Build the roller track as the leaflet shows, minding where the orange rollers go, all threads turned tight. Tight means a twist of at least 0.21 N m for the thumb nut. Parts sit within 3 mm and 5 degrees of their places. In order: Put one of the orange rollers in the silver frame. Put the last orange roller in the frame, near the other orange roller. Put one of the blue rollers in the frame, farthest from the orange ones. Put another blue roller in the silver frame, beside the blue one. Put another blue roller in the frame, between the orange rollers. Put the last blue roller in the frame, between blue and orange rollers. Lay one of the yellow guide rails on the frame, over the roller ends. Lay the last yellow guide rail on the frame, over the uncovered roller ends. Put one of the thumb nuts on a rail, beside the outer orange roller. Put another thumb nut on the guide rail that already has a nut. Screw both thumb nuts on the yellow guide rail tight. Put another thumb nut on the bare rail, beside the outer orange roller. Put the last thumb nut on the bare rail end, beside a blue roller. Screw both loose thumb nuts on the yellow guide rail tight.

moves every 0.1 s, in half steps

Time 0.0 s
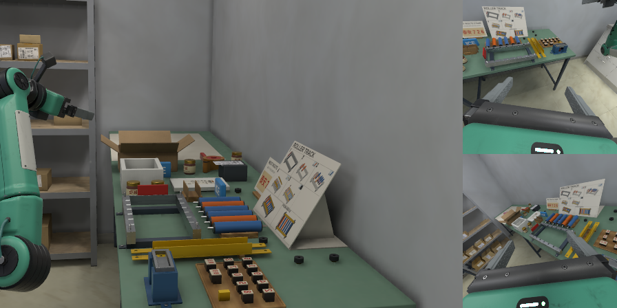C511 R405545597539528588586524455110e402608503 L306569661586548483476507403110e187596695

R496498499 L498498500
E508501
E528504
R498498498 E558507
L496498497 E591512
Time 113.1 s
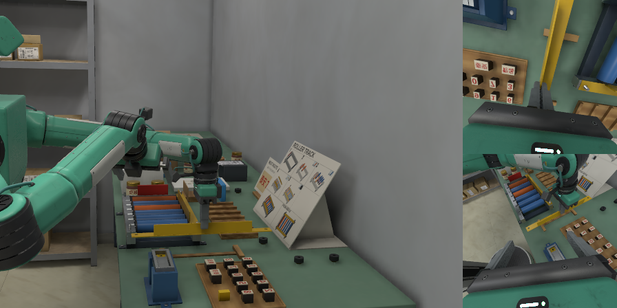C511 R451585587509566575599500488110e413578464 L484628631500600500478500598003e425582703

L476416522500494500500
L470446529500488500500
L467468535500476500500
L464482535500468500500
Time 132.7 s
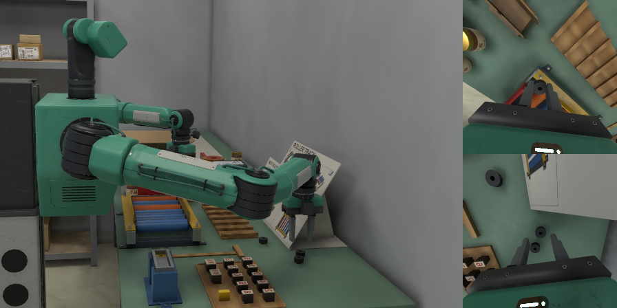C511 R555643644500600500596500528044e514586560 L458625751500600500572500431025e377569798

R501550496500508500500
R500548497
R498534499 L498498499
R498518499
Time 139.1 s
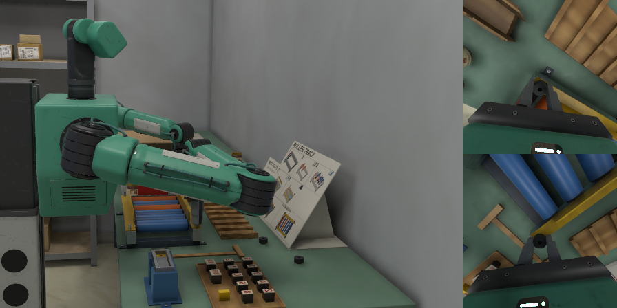C511 R478636660500600500536500593025e515588575 L458637751500600500550500413026e379571798

R500504497500600500500 L497496497500610500500
R500504497500598500500 L497496497500610500500
R500504497500600500500 L497496497500610500500
R500502497500600500500e498510499 L497496497501610498500
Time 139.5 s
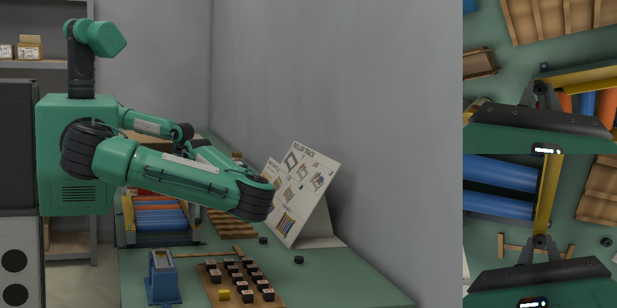C511 R478636660500600500588500548025e514592575 L458637751500600500474500403025e379572798

R500502497500600500500e503494497 L497496497501610498500e503494503
R500502497500600500500 L497496497503612500500
R500502497502600501500 L497496497503612500500
R500502497502600501500e496512499 L497496497502610501500
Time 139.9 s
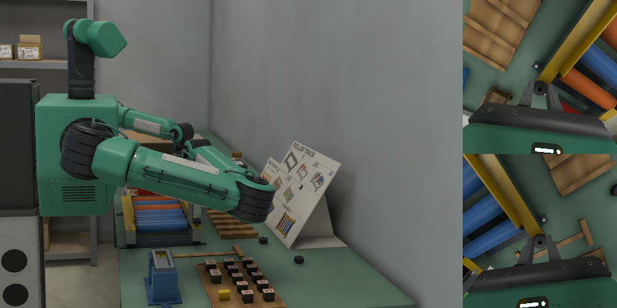C511 R478636660500600500598500480025e514593575 L458637751500600500414500450026e379571798

R500502497500598500500e504486498 L497496497500610500500
R500502497500600500500 L495496496500610500500
R500502497500600500500 L495496496503610500500
R500500497500600500500 L495496496503610500500
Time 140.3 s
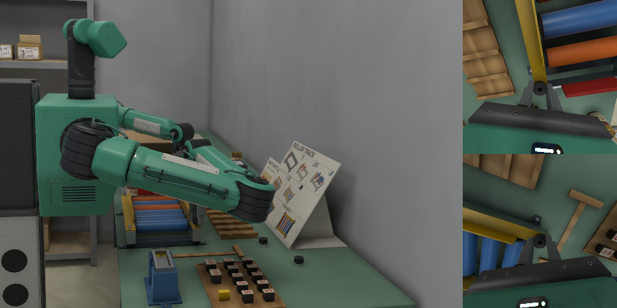C511 R478636660500600500562500421025e514593575 L458637751500600500403500524026e379571798

R500500497500600500500e501496498 L495496496500610500500
R500500497500600500500e506480500 L495496496500610500500
R500500497500598500500 L495496496502610501500
R500500497500598500500 L495496496502612501500
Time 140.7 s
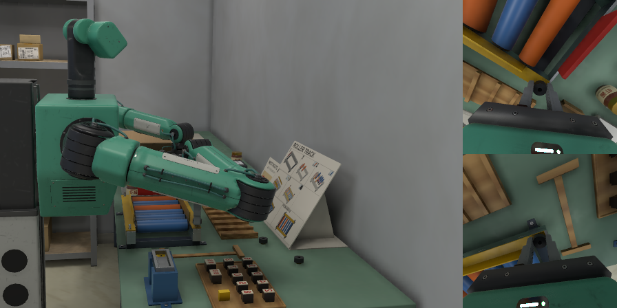C511 R478636660500600500497500400025e514592575 L458637751500600500448500585025e379571798

R500500497500600500500 L495496496502610501500
R500500497500600500500 L495496496502610501500
R500500497500594500500 L495496496502604501500
R500500497501560498500 L495496496503568500500
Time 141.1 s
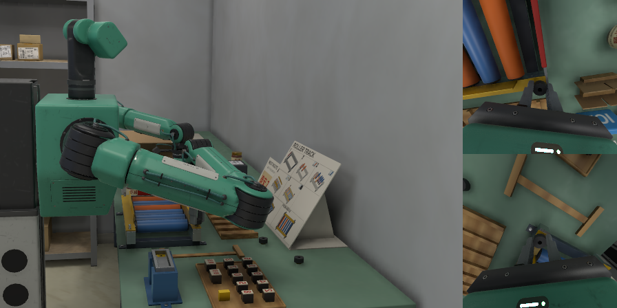C511 R478636660500600500440500420025e513597576 L458637751500600500513500599025e379571798

R500500497501524498500
R500500497500506500500
L494496498500502500500
hold
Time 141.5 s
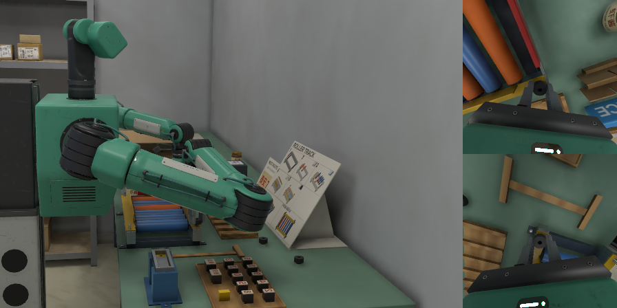C511 R478636660500600500426500432025e513598576 L458637751500600500533500594025e378571798

hold
R501500496500500500510 L495496496500500500510
hold
L497496497
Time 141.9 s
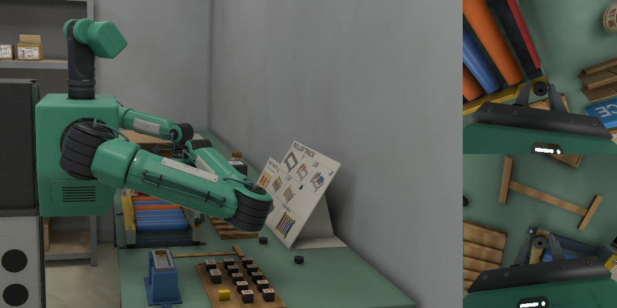C511 R479636660500600500426500432035e513598575 L458637750500600500533500594035e378571798

hold
R498498499501492498500 L500498500500492500500
R498498499501454498500 L498498499500454500500
R497498497500414500500 L498498499500412500500
